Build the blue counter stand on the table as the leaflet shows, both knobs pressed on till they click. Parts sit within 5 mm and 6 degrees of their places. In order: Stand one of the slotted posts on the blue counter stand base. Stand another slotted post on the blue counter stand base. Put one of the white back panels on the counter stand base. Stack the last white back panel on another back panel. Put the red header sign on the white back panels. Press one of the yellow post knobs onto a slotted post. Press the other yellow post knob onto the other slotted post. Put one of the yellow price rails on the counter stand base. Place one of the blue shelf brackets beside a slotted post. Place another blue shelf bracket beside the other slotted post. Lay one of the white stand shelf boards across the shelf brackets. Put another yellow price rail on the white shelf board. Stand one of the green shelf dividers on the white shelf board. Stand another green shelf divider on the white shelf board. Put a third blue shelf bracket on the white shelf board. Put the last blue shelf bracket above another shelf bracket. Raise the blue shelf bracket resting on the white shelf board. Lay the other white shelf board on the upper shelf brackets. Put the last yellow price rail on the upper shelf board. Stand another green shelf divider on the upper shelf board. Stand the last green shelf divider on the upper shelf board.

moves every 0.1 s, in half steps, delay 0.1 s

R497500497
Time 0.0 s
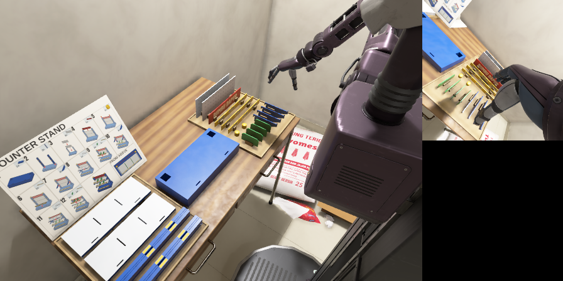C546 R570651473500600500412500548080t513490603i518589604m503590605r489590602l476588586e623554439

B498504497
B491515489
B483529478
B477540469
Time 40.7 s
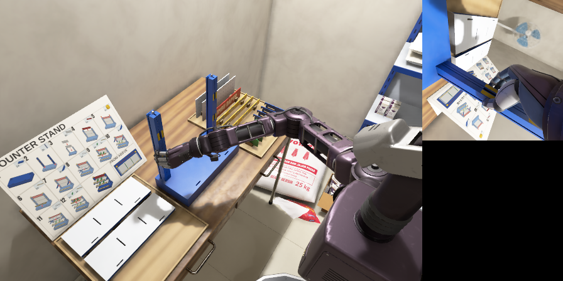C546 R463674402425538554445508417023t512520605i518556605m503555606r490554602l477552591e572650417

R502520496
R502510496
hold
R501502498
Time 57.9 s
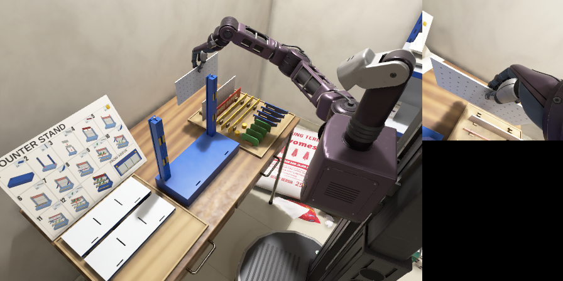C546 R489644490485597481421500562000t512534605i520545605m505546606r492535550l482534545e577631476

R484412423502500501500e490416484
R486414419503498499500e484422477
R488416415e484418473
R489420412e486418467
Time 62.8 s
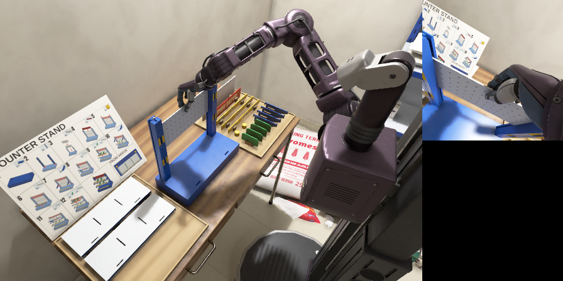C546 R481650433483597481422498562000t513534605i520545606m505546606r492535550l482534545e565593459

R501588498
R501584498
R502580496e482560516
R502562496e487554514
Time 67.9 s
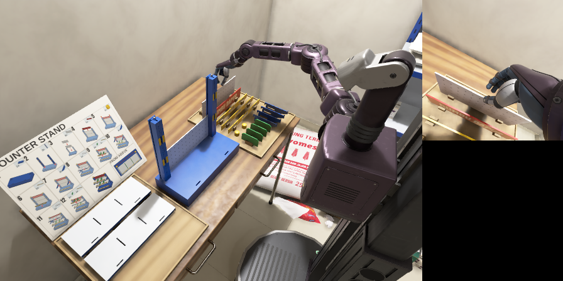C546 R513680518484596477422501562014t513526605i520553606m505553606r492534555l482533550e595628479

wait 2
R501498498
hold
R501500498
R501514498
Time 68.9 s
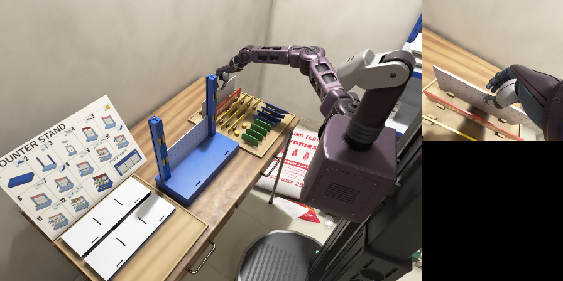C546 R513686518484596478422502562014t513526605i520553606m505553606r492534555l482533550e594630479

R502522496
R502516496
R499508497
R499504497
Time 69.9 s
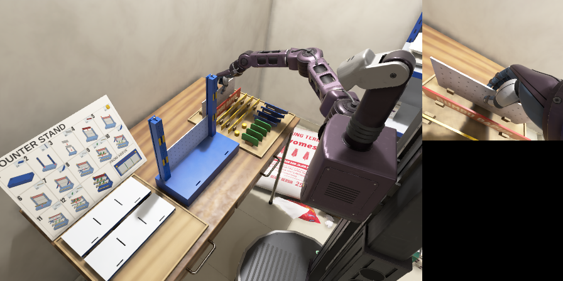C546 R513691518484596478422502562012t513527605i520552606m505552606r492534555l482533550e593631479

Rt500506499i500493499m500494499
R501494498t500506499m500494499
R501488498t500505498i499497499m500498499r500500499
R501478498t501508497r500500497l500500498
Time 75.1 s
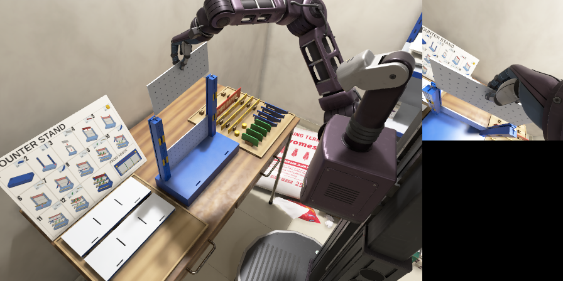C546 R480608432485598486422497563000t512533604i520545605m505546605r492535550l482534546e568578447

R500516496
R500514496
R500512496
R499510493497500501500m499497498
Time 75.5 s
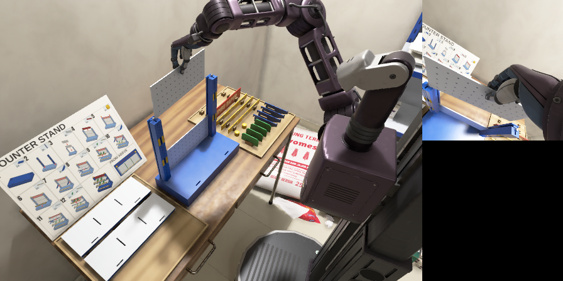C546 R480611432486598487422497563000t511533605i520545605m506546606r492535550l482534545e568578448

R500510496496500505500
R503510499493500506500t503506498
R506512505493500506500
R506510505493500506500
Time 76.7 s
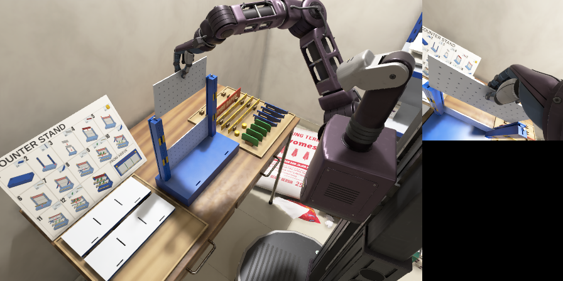C546 R481615433481596481422497563000t512533605i520545605m505546605r492535550l482534545e570581452

R500470496
R502466496
R502466496
R501472498
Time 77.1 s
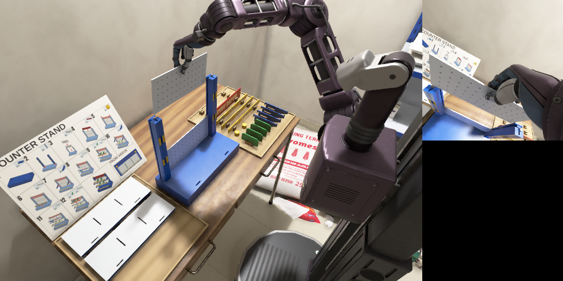C546 R481610433481596481422497563000t512533605i520545605m505546605r492535550l482534545e571579450

R498480495506502496500t503506498
R497490492514506493500
R495496487520508489500
R493496486521508488500e479474453
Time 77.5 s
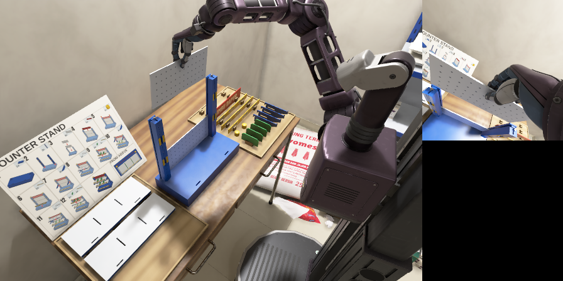C546 R480606433483597485423496564000t512533605i520545605m505546605r492535550l482534545e569577447

R494496489518506489500e484474453
R496496489517506492500e489480460
Re493492477
R500502496
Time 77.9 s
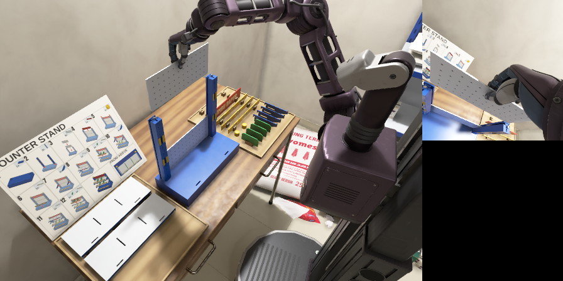C546 R479606431490600499426493567000t513533605i520545605m505546605r492535550l482534545e565573438

hold
R501502498
hold
hold
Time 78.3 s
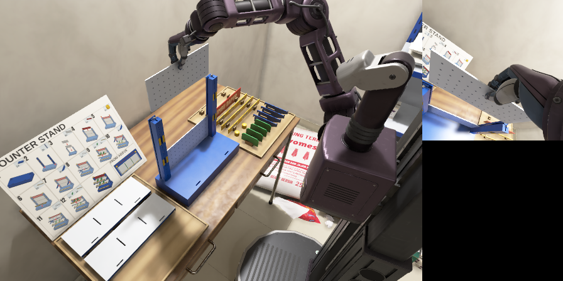C546 R479606431491600500427493568000t513533605i520545605m505546605r492535550l482534545e565573437

hold
R501498498503498499500
R501498498503498497500
R502498496506496496500
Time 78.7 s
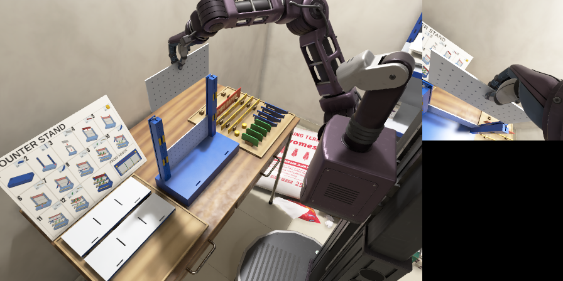C546 R479606431491600501426493567000t513533605i520545605m505546605r492535550l482534545e565573438

R500498496506496496500
R500496496505496498500
hold
R502498496
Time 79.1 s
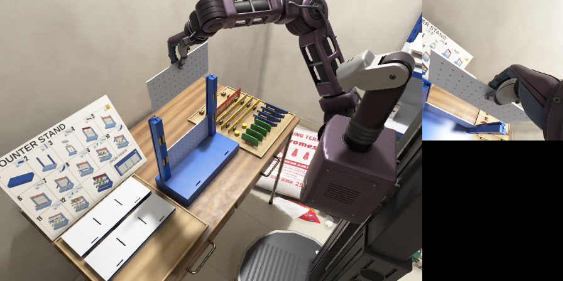C546 R479606432493600504425492565000t513533605i520545605m505546605r492535550l482534545e564573437

hold
hold
R500506496503500497500t500506498
R499512493505498494500
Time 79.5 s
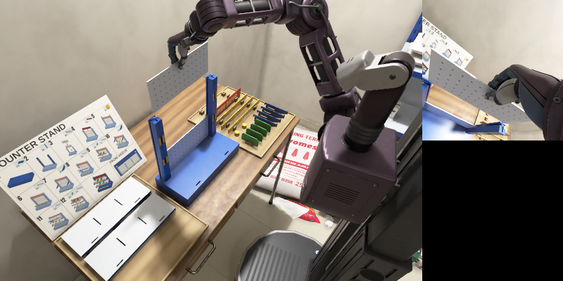C546 R479606432493600505424492565000t513533605i520545605m505546605r492535550l482534545e565573437

R499518493
R498518495502500496500
R502516496
R500514496
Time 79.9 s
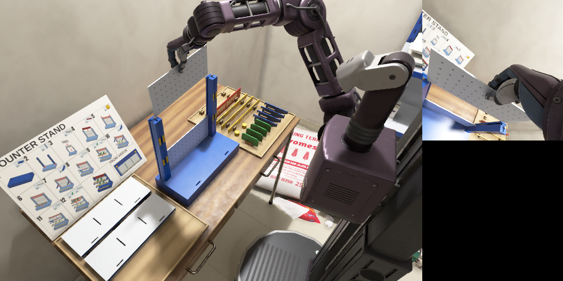C546 R479609431496600507424493564000t512533605i520545605m505546605r492535550l482534545e563573436

R500512496
R498510495499500502500
R500508496496500505500
R503510499493500506500
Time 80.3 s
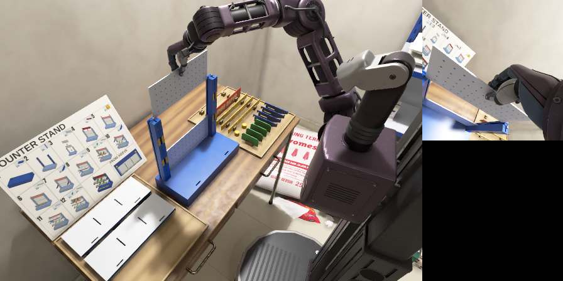C546 R479612431496600507424493564000t512533604i520545605m505546605r492535550l482534545e563574437

R505510502493500506500
R506510505493500506500
hold
R503502499497500501500
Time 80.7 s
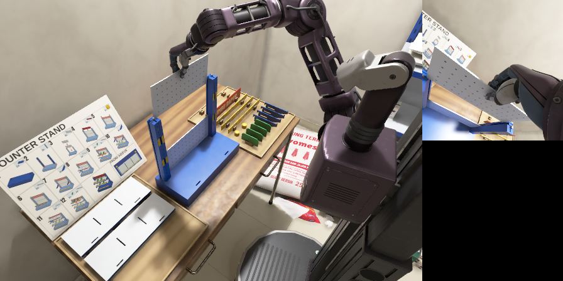C546 R480614432492600502424493565000t511533604i520545605m505546605r492535550l482534545e565575440

Rt503506498i500498499m500497498
hold
hold
R500490496e502492495
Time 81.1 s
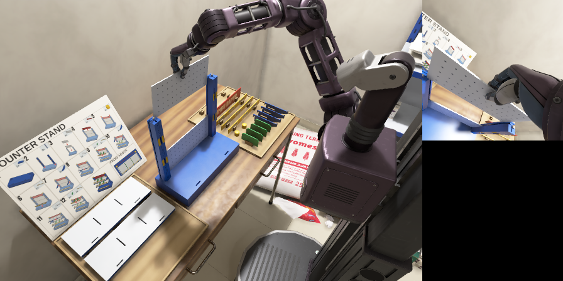C546 R480614432492600501424493565000t512533604i520545605m505546605r492535550l482534545e565575441

R500480496e501492492
R500470496e502492490
R501468498
R501468498
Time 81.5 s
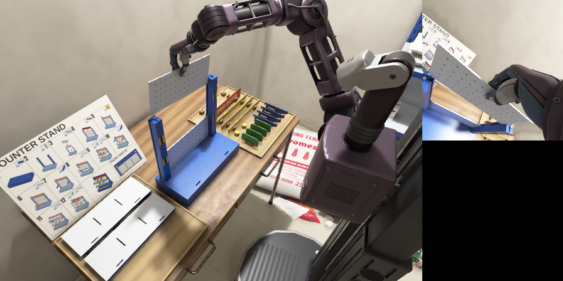C546 R480611432492600501424493565000t513533604i521545605m505546605r492535550l482534545e566574440

R501472498
R500482496503500497500
R499490493510502493500
R495496491513502491500e484488467
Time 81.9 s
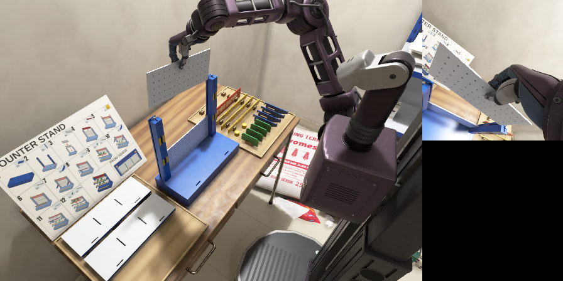C546 R480606432492600501424493565000t513533604i521545605m505546605r492535550l482534545e565573438

R493496490514502489500e485486456
R495496491512502488500e484490462
R499498493510502492500
R500502496
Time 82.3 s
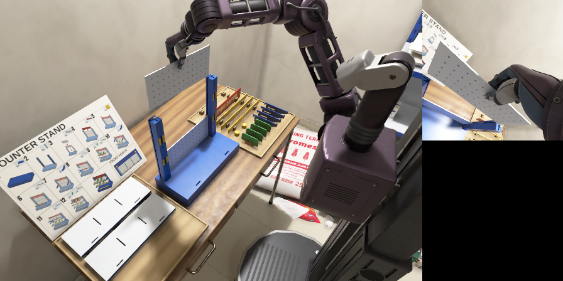C546 R479605431500599510424494565000t513533604i521545605m505546605r492535550l482534545e562571431

R501504498
hold
hold
hold
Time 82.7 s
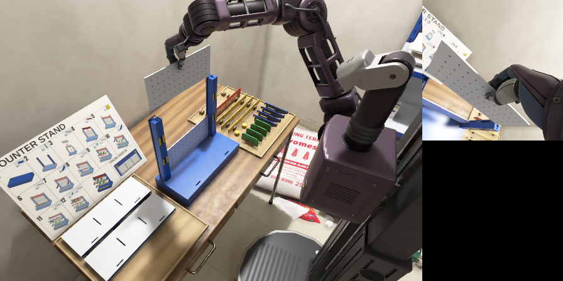C546 R479606431502599512425493565000t513533604i521545605m505546605r492535550l482534545e561571430

hold
hold
R502500496503498497500
R502498496504496495500i499496499m500498500
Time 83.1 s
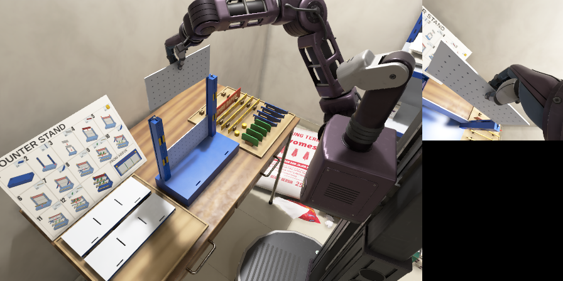C546 R479606431502599512425493565000t513533604i521545605m505546605r492535550l482534545e561571430

R500498496507494494500
R499498497506492496500
R501498498506492496500
R501498498506494496500t500505498m499496498
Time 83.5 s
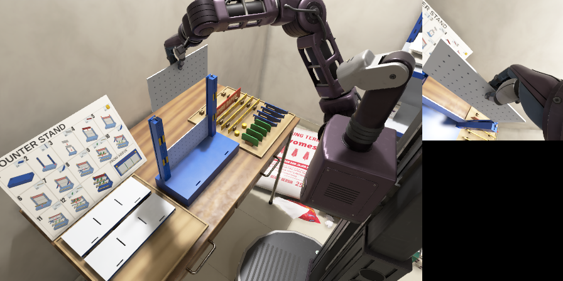C546 R479606431504599516422493562000t513533604i521545606m506547606r492535550l482534545e561571430

hold
R499498497503498499500
hold
Rt500506498m500498499
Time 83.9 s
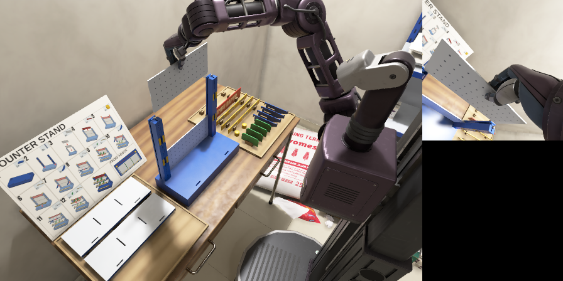C546 R479606431506598519420493559000t513533604i521545606m505546605r492535550l482534545e560571429

hold
hold
R502498496503500497500
R500498496505502498500
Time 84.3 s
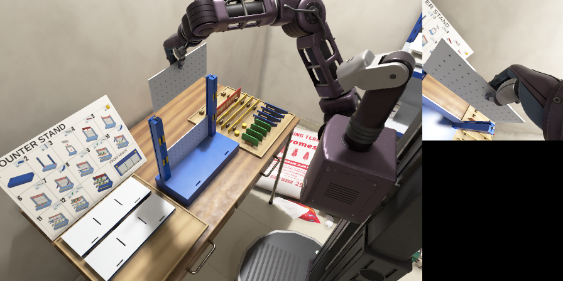C546 R479606431506598519420493559000t513533604i521545605m505546605r492535550l482534545e560571429

R501498494508502497500
R501500494507502499500
R500498496505502498500
hold
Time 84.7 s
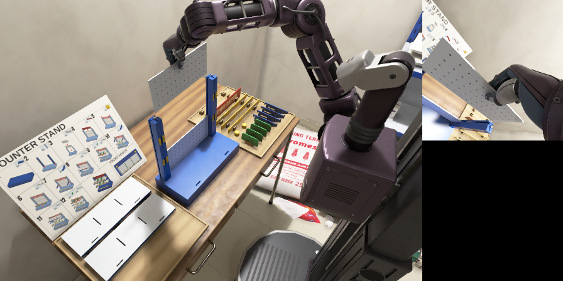C546 R479606431508597523420492560000t513533604i521544605m505546605r492535550l482534545e560571428

hold
hold
R500502496508504497500
R500504496513508495500
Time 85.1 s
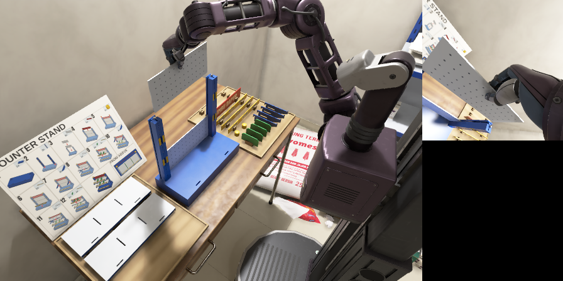C546 R479606431508597524421492560000t513533604i521544605m505546605r492535550l482534545e559571427

R499508493511506496500
R501510494505502498500
R500514496503500499500
R500516496503500499500
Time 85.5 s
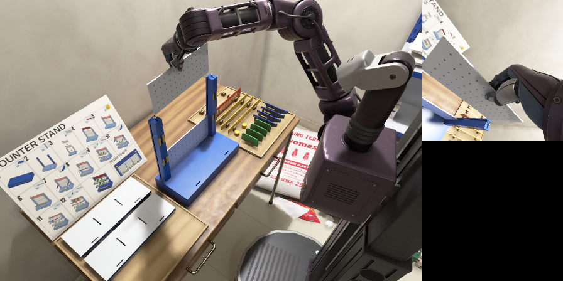C546 R479608431512595530423490562000t513533604i521544605m505546605r492535550l482534545e557571424

R500516496
R500514496
R500510496
R500508496497500501500
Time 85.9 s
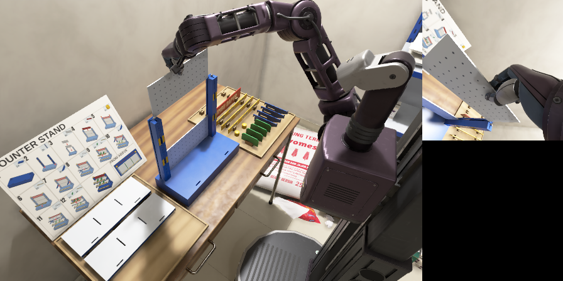C546 R478611430512594531423489562000t513533604i521544605m505546605r492535550l482534545e556571424

R501508498495500502500e505498502
R504510502494500504500
R505510502493500506500
R505508502493500506500t503506499
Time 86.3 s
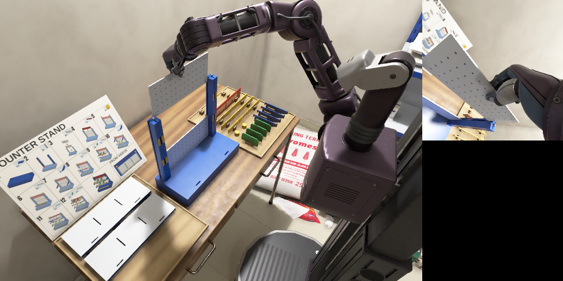C546 R479613431511595529423490563000t511533604i521544605m505546605r492535550l482534545e557571425

R504504502496500505500
hold
hold
hold
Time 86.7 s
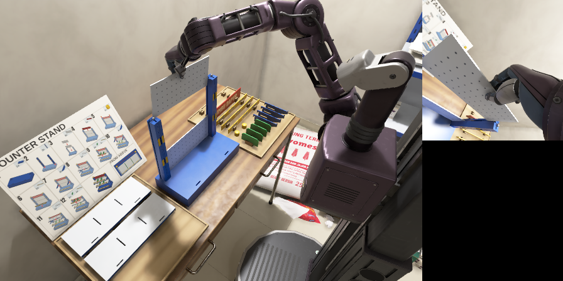C546 R479614432508596525423490563000t512533605i521545606m505546605r492535550l482534545e559571428

R502500496
R502496496
R499486497
R499476497
R502468496
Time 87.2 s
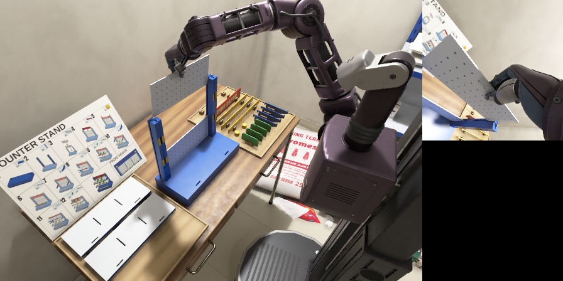C546 R479613432508596525423490563000t513533605i521545606m505546605r492535550l482534545e559571428

R502466496
R502468496
R500478496501500498500
R498488495507500494500
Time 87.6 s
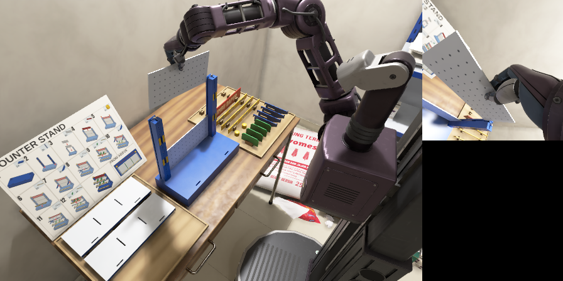C546 R479607432508596525423490563000t513533605i521545606m505546605r492535550l482534545e559570427

R496494494512500492500e486498472
R495496491517502488500e484496458
R496496489517500488500e486496454
R498498490513500491500e489498462
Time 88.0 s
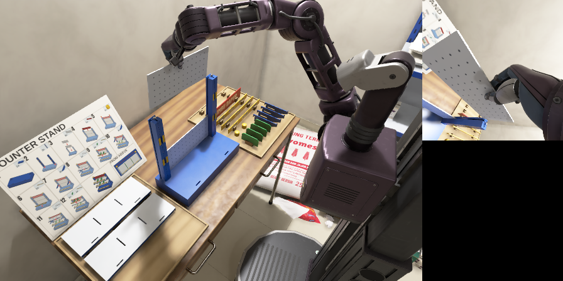C546 R479606431513594532423490563000t513533605i521545606m505546605r492535550l482534545e557570421

R500500496510500493500e494498475
R501502498
R501504498
Rt500506498
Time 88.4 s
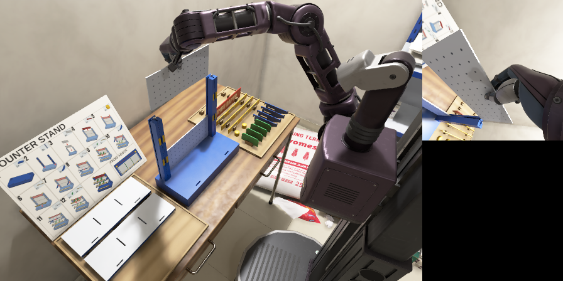C546 R479606431518591538422490562000t513533605i521545606m505546605r492535550l482534545e555570416

hold
hold
R502498496503500497500
R500498496504498495500
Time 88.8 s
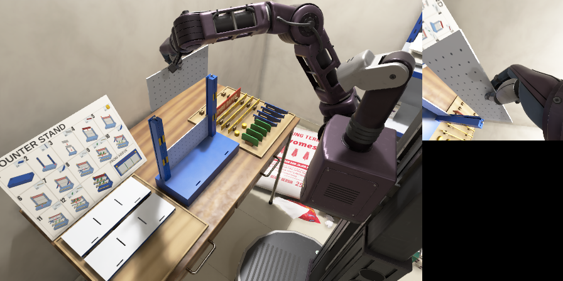C546 R479606431519590538422490562000t513533605i521545606m505546605r492535550l482534545e555570416

R500498496507498494500
R500498496507498494500e496500485
R502498496507498494500
R502498496507498494500
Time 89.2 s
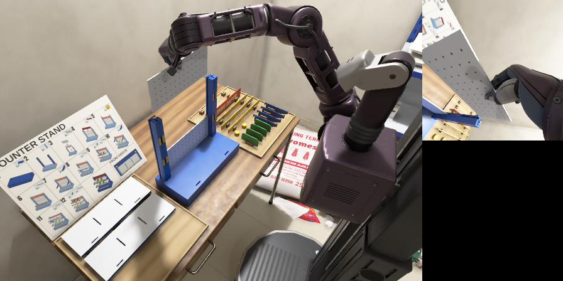C546 R478606430521588542421490561000t513533605i521545606m505546605r492535550l482534545e554570414

R502498496504498495500
R499500497503498497500
Re501498492
hold
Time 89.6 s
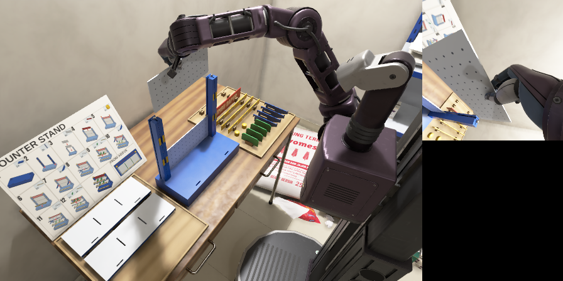C546 R478606430524586546420491559000t513533605i521545606m505546605r492535550l482534545e553570413

hold
hold
hold
R502500496503502499500
